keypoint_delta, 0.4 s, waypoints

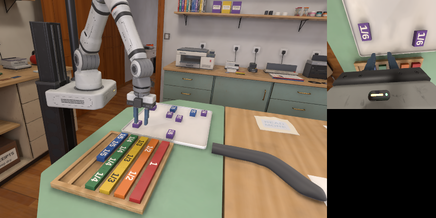R -75 370 768, 0 100 0, 96 0 -28, 34. Base. Camera 1295, 2 37 93, 100 -6 0

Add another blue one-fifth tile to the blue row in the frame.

R574500637500500500500500500 B500500500
